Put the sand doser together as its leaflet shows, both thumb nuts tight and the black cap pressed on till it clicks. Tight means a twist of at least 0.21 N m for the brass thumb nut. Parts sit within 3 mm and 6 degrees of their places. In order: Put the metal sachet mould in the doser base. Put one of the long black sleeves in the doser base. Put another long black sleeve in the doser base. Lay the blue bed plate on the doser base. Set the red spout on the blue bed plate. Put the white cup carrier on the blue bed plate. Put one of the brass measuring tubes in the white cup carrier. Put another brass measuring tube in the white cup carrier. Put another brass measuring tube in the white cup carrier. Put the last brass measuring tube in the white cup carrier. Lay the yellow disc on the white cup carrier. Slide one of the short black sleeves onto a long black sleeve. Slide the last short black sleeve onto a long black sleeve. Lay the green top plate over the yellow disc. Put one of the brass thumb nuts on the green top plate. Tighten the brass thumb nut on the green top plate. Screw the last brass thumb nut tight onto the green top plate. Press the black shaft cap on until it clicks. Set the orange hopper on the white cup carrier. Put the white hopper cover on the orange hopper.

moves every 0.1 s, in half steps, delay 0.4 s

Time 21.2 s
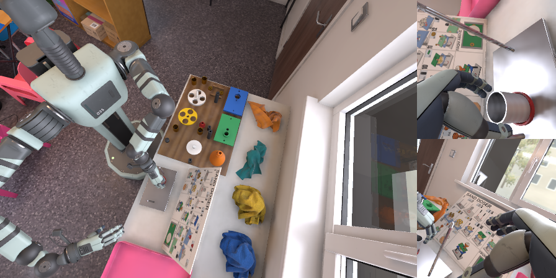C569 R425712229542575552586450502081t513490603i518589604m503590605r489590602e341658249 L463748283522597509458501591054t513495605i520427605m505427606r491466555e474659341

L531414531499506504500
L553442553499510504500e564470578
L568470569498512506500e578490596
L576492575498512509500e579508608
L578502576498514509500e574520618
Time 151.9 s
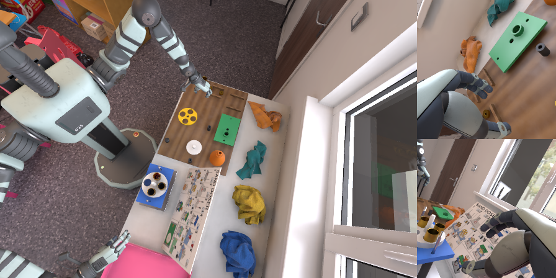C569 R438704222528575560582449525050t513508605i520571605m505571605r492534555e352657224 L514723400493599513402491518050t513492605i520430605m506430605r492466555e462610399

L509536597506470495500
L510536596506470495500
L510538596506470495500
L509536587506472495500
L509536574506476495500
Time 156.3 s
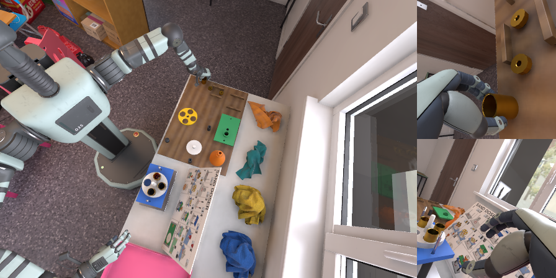C569 R438704222528575560582449525050t513508605i520571605m505571605r492534555e352657224 L520759451492598520408500462029t513483604i520440605m505442605r492466554e478648418

L492396477500508500500r500500498
L487402460500514500500
L485414444500520500500r500499498
L481428428499524502500e459434459
L477442415499530502500e465444443
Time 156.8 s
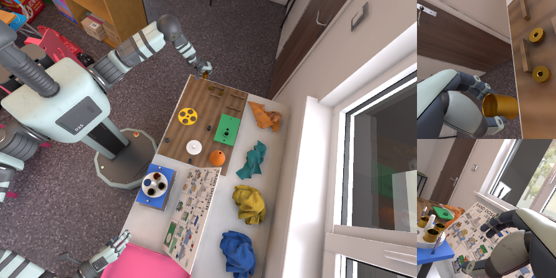C569 R438704222528575560582449525050t513508605i520571605m505571605r492534555e352657224 L520741450492598520407500464028t513483604i520441605m505443605r492466551e476632410

L476458406500532500500r500499499e475460431
L475468401502534501500
L474472398500536503500
L475474401499534502500
L474474402499534502500e471478438
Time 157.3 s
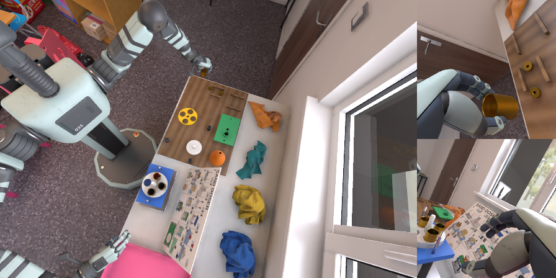C569 R438704222528575560582449525050t513508605i520571605m505571605r492534555e352657224 L516719433497598521401500483028t513483604i520441605m505443605r492465548e466612397

L472474401499536502500e471482433
L473476399499536502500
L472476398498536499500
L466478402500536500500
L464482405499536502500e461492443
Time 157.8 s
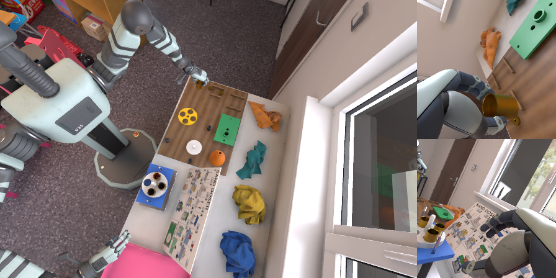C569 R438704222528575560582449525050t513508605i520571605m505571605r492534555e352657224 L510711405503598522401500516028t513483604i520441605m505443605r492464548e457604381

L465484403499536502500e461500433
L464486402499536502500e458500443
L459488401499536502500
L457490405499536502500
L454492408499536502500e461496475
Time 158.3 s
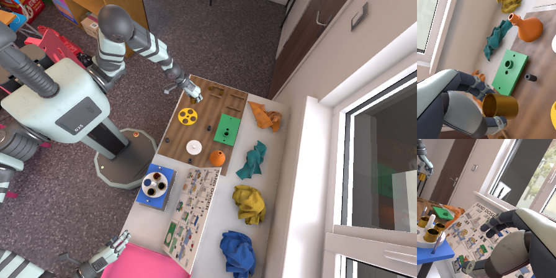C569 R438704222528575560582449525050t513508605i520571605m505571605r492534555e352657224 L502705377511597520413500549028t513483604i520441605m505443605r492464548e445599367

L454492405498538499500
L454496408498536499500e468500483
L452498408499536502500e479494504
L449500409499536502500e493490522
L446502412499536502500e503492520
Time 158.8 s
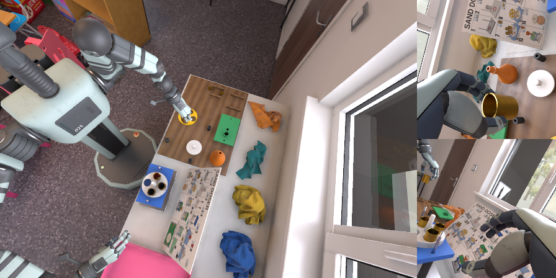C569 R438704222528575560582449525050t513508605i520571605m505571605r492534555e352657224 L492702349516597515435499576028t513483604i520441605m505443605r492464548e433599354

L445502413499536502500e510498510
L444504412499536502500e514504498
L445504411497536500500e520508493
L443506409497536500500e529510492
L442504411499536502500e534514485
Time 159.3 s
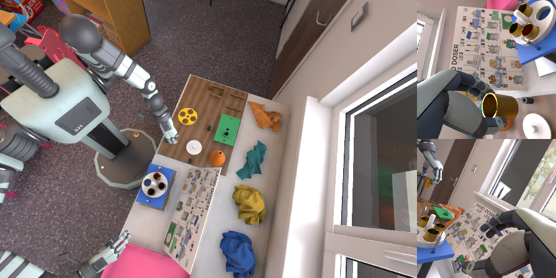C569 R438705222528575560582449525050t513508605i520571605m505571605r492534555e352657224 L479702323521597509464499593028t513483604i520441605m505443605r492464548e427597355

L444504415500536500500e536518479
L444512415498536499500e529526465
L446524419499534502500e532536454
L455542436499528502500e542544451
L475566464497516500500e540552447
